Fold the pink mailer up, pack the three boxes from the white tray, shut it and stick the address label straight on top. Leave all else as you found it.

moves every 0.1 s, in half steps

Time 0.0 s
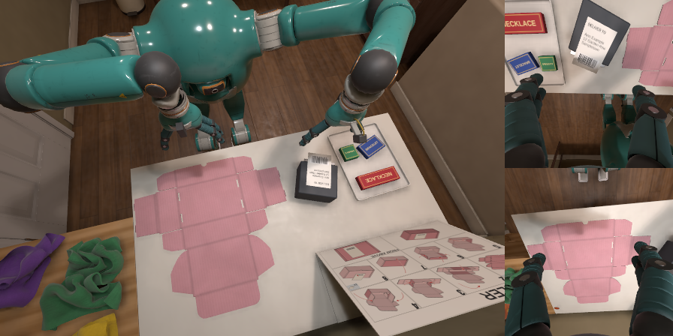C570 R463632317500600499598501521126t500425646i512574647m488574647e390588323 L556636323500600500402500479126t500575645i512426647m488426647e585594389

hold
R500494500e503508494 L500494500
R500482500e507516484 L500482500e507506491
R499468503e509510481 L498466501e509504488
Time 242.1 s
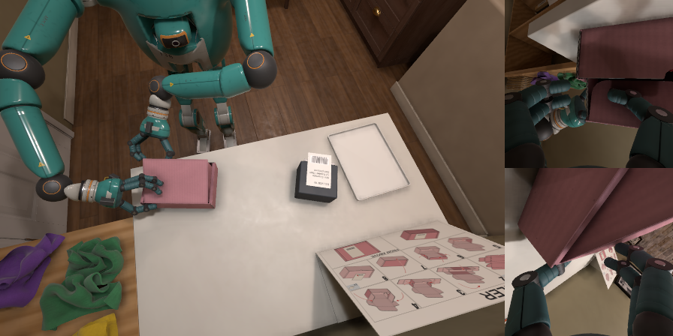C570 R429666287586552501538435566054t500467644i512546646m488530645e359608353 L421666316476553418596501473049t500534631i512468631m488468630e507615362

R501520506488492503500t500507498 L508490518
R501522506488492503500 L513482530e512484500
R501522506488492503500 L516476535t500500501
R501522506488492503500t500504498i500484498m500500499 L518478534
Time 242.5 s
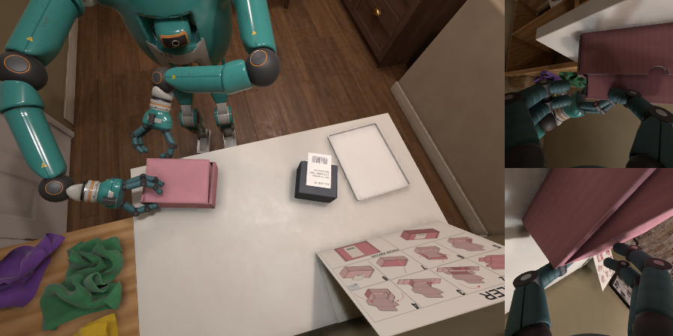C570 R429668288586552501535441573047t500472642i512541646m488530644e359609353 L424663322476553418596500472049t500534631i512468631m488468630e510613362

R502518503488492503500 L512484528t500499499
R502518503488492503500i500489498 L506490515t500499498
R499516503487492501500i500489498m500500499 L503496505
R499516503487492501500t500501499
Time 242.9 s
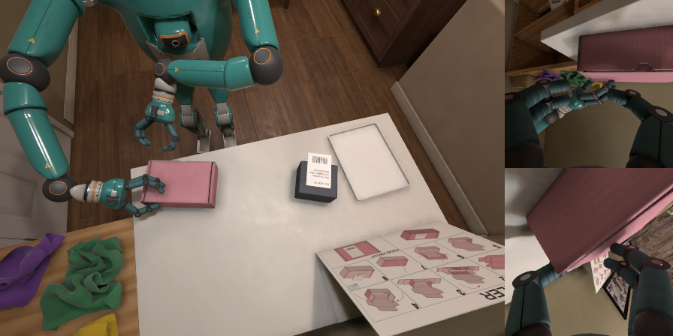C570 R430670288585552501530448580044t500473641i512538645m488529643e360611353 L426661326476553418596500472048t500533630i512468631m488468630e511613362

R498514501488492503500t500502499i500491498
R497516502489492502500m500500499
R497518502489494502500t500497500i500494498m500503500
R495520503490494503500t500492501i500497499m500507500
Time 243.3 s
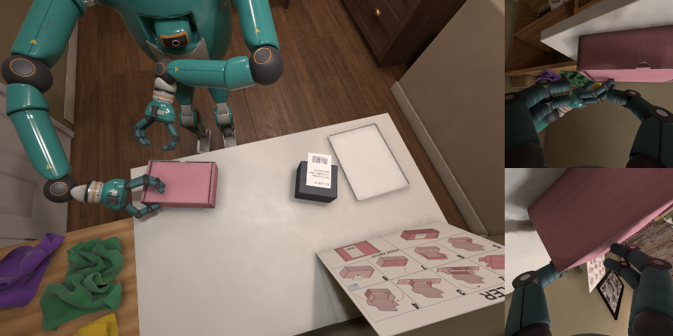C570 R430670288586551501526454585044t500473640i512539644m488530642e360612353 L426661326476553418596500472048t500533630i512468631m488468630e511613362

Rt500490501i500499499m500507500
R494522506t500494501i500497500
Rt500499500i500495500m500501500
Rt500502500i500493500m500499500
Rt500503499m500498500
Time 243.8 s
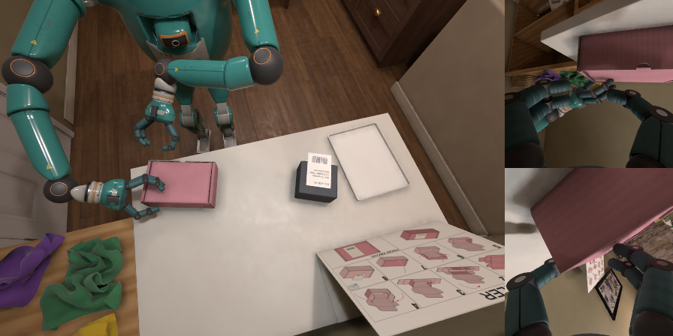C570 R430670288586551502525455586055t500466641i512542643m488535642e360612353 L426661326476553418596500472048t500533630i512468631m488468630e511613362

Rt500503499i500492499
Rt500503499i500491499m500498499
Rt500503499i500490499m500497499
Rt500503499i500490499m500497499 L501500497
Rt500503499i500489499
Rt500503499m500498500
Rt500503499i500488499m500497500 L499500498
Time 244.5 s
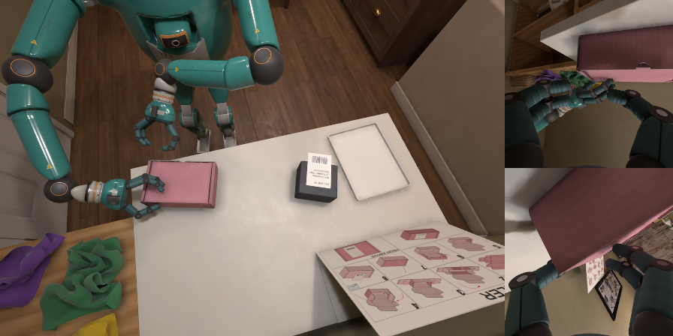C570 R430670288586551502525455586046t500473639i512541643m488530641e360612353 L426661326476553418596500472048t500533630i512468631m488468630e511613362

Ri500487498m500497499
Rt500502499
Lt500501501i500499501m500500502
Lt500507507i500493507m500493507
Lt500519515i500479515m500479515
Lt500532515i500469515m500469515
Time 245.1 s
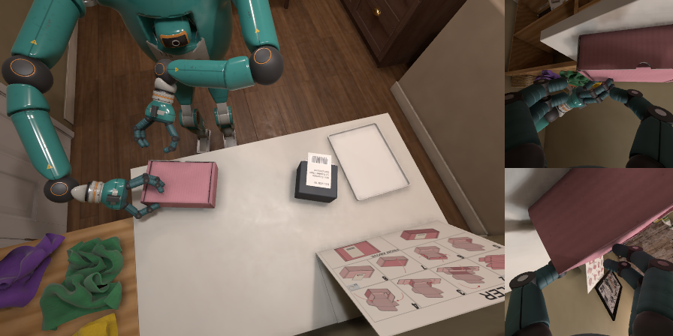C570 R430670288586551502525455586044t500473638i512541643m488528640e360612353 L426661326476553418596500472066t500541638i512459639m488458639e511613362

Lt500530508i500468508m500468508
Lt500521501
Lt500511498i500491499m500491499
Lt500505499
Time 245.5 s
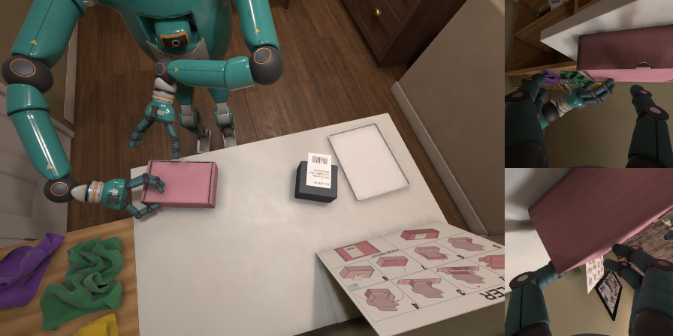C570 R430670288586551502525455586044t500474638i512541643m488528640e360612353 L426661326476553418596500472126t500573646i512427647m488427647e511613362

hold
R494516501t500500501i500488499m500501500 L502500499t500493500i500506500m500506500
R490510499t500491504i500496501m500508503 L513498499500498504500t500487500i500512500m500512500
R486500496494498506500t500482506i500508504m500519506 L529498502500494512500i500511500m500512500
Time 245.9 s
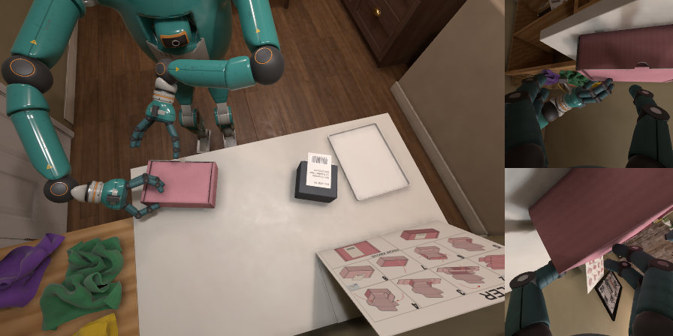C570 R430670288586552502525455586047t500471640i512541643m488531641e360612353 L427661326476552418596501473117t500568646i512433647m488433647e513613363

R483486494493500509500t500473506i500512503m500524505 L549496504501492518500t500491500i500511500m500511500
R483470491494500513500t500478504i500514503m500519503 L563494505500490523500t500493500i500511500m500511500
R483464494493502520500i500508501 L572494504499488526500t500494500i500511500m500511500e580508534
R482472501493502527500m500504500 L576496504500488528500t500495500i500511500m500511500e582506540
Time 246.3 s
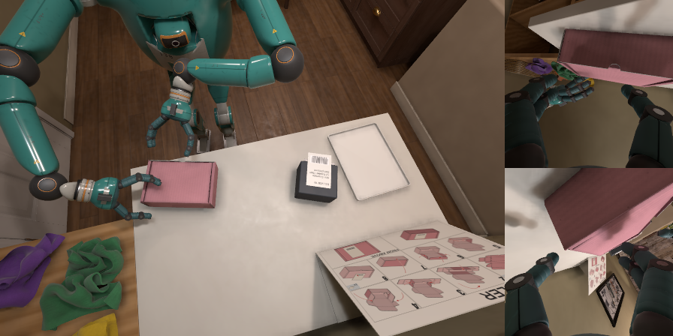C570 R426665286580560499530462587093t500444646i512555647m488554647e357603353 L440659327474549417596518480093t500557646i512447647m488447647e527615368

R480476505493504532500e494418506 L576496499500488528500t500494500i500511500m500511500e584506548
R480476505493504536500 L577498497500488528500t500493500i500511500m500511500e582506556
R481476504492504537500 L578496494500488528500t500491500i500511500m500511500e578502561
R482480506492504537500 L579500493500488528500t500491500i500512500m500512500e574500563
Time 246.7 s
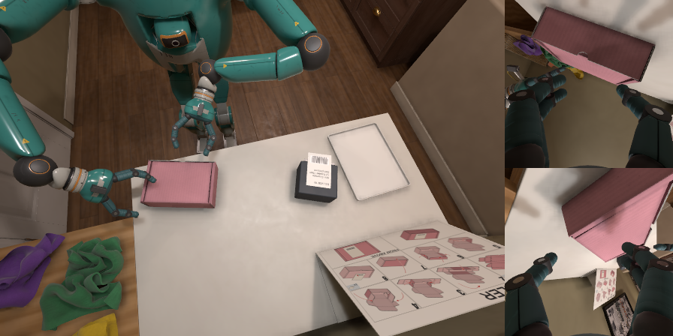C570 R421660287562578493541476588095t500443646i512556647m488556647e357585355 L457658326472543414592538489072t500549646i512460647m488460647e546616380

R482480506492506537500 L580500495500488528500t500491500i500512500m500512500e570496568
R480478505492506537500t500506500i500496500m500495500e523440512 L585500499500486528500t500492500i500512500m500512500e567492574
R481478504492504537500e519454512 L587500502501486530500t500489500i500506500m500507500e563486579
R482482506492504535500i500496500m500495500e522464510 L589504506500488528500t500488500i500506500m500506500e558484582
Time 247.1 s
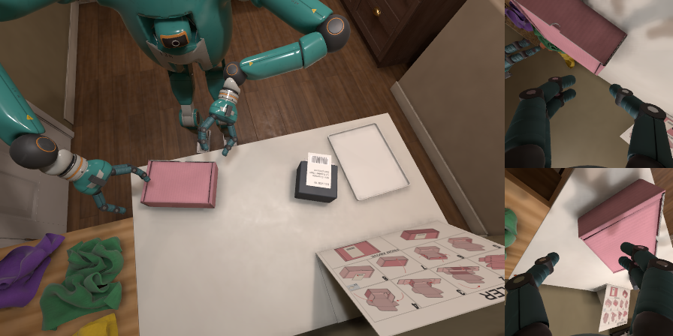C570 R416655288538591485548494587088t500447646i512553647m488552647e362572357 L475658326472537412582557498047t500538646i512474647m488474647e560614396

R486484504494504529500i500496500m500495500e520472507 L588504508500488528500t500488500i500504500m500504500e550480582
R489488502496502521500i500496500m500495500e515482505 L588506511500488528500t500498499i500503499e542478580
Rt500501500i500496500m500495500e505494501 L587506514498488529500t500494498i500507498m500506498e534476578
R498500501500500504500t500503500i500496500m500495499 L587508518500488528500t500494500i500501500m500501500e527474574
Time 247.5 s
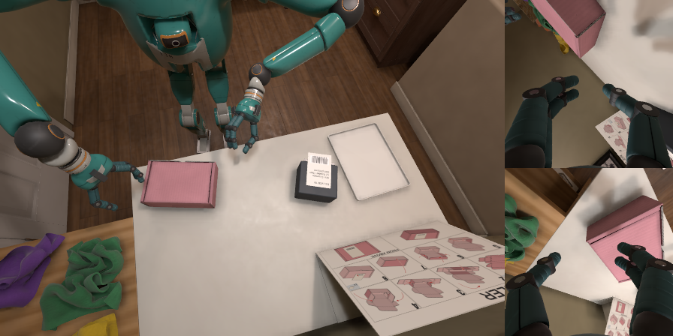C570 R413653288523595481550505587082t500449646i512549647m488547647e365568359 L495658328473531409568573505033t500529645i512478646m488478647e570609414

Ri500496500m500495497 L586510519500488528500t500494499i500503499m500503499e523468567
Rt500504500i500495499m500494494 L587512518500486528500t500500501i500498501m500498501
Ri500495497m500495493 L589510513501486530500t500499500
Rt500503499i500495494m500496493 L589512510501488530500
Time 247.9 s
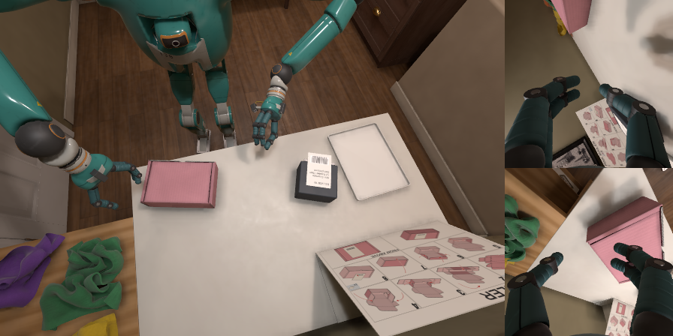C570 R413652288522596481550505586071t500453646i512543646m488539641e365567359 L514660332476527407550586511028t500524645i512479647m488479647e574602427

Rt500503498i500495493m500496493 L591514509498488529500t500499500
Rt500504496i500496493m500495493 L593514508498486529500
Rt500505493i500496493m500495494 L595514507501486530500
Rt500505493i500496493m500495496 L595516507501488530500
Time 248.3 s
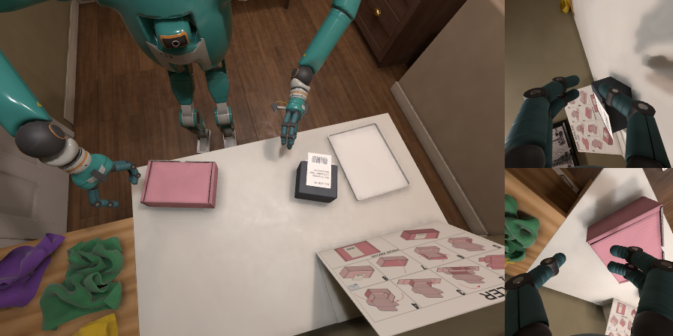C570 R413652288522596481550505586059t500458642i512536637m488532632e365568359 L535663333480522405529594515028t500523645i512478647m488478647e575597434

Rt500505493i500496494m500496499 L595518507499488531500
Rt500504494i500495496m500495500 L590516507500488528500
Rt500504494i500495498m500495500 L578512507500488523500
Rt500503495m500495500 L561510506499490519500
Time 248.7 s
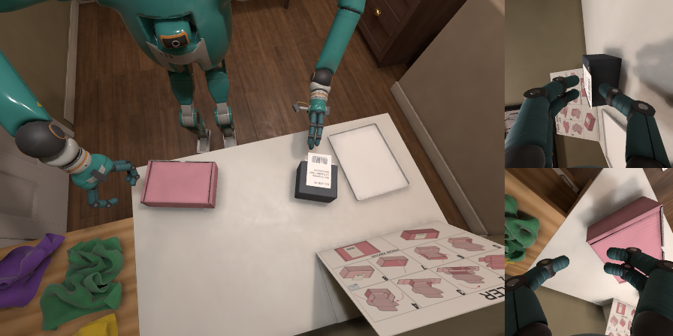C570 R413652288522596481550505586047t500465633i512530631m488527631e365568359 L554667335484518403509598517028t500523645i512478647m488478647e575597436

Rt500504497i500495500m500495500 L536506502500494512500
Rt500504499i500495500m500495500 L514504501
Rt500504500i500495500m500495500 L504502500
Rt500503500i500495500m500495500
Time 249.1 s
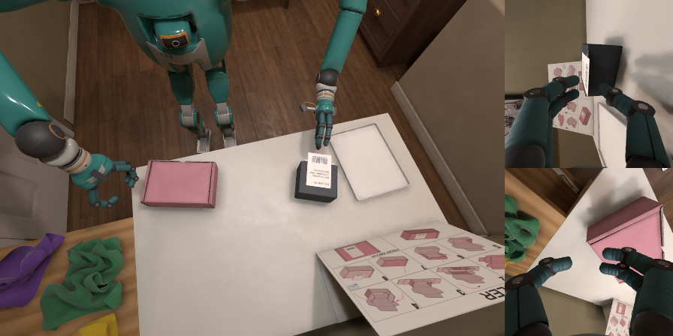C570 R413652288522596481550505586036t500469630i512525630m488521631e365568359 L559667335485517403503598517028t500523645i512478647m488478647e575597436

Rt500506500i500495500m500495500 L500500500501500502500
Rt500506500i500495500m500495500
Rt500506500i500495500m500495500
Rt500505499i500495500m500495500
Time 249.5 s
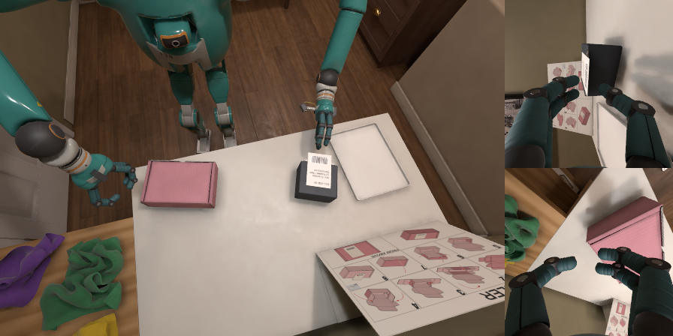C570 R413652288522596481550505586024t500476630i512519630m488515631e365568359 L559668335485518403502598517028t500523645i512478647m488478647e575597436

Rt500505499i500495500m500495500
Rt500505500i500495500m500495500
Rt500504500i500495500m500495500
Rt500505500i500495500m500495500
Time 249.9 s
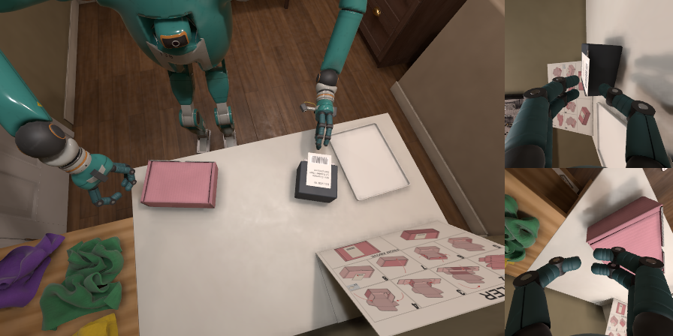C570 R413653288522596481550505586012t500482630i512513631m488509631e365568359 L559667335485518403502598517028t500523645i512478647m488478647e575597436

Rt500505500i500495500m500495500
Rt500505500i500495500
Rt500505500i500495500
Rt500505500i500495500 L499500498
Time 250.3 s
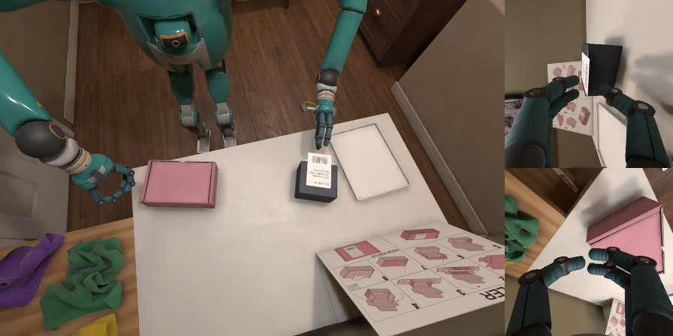C570 R413653288522596481550505586001t500487630i512507631m488505631e365568359 L559667335485518403502598517028t500523645i512478647m488478647e575597436

Rt500505500i500497500 L499502491
Rt500505500 L499504482e501510490
Rt500501499m500499499 L495506473e500516484
Rt500502497i500497498m500497498 L495504468t500495500i500505500m500506500
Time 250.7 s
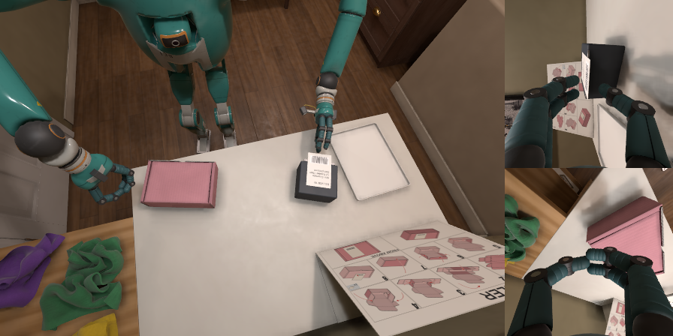C570 R413652288522596481550506586000t500493630i512504631m488504631e365567359 L559668331485517403502598517028t500523645i512478647m488478647e575599434

Rt500505496i500494497m500494497 L496504470
Rt500508495i500493496m500493496 L496498474t500495500i500506500m500506500
Rt500505497i500496498m500496498 L498502485t500495500i500506500m500506500
Rt500501500i500499500m500499500 L499500491t500495500i500506500m500506500
